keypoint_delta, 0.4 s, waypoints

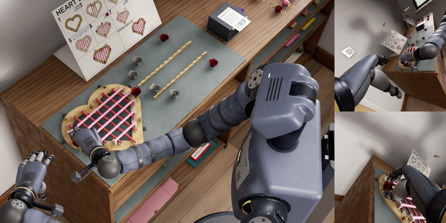R -216 1564 910, -28 86 42, -48 -51 72, 33, tips 15 23 125, 23 70 126, 6 71 126, -10 40 63, -21 40 57. L -271 1374 685, 8 91 40, -8 40 -91, 96, tips 15 12 123, 21 -106 124, 4 -106 125, -13 -107 122, -28 -104 102. Camera 1621, 5 83 56, 100 -5 0

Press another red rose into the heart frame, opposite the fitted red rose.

R500487498522511469514521481t500500500i500500500m500500500r500501502l500500503 L500500500
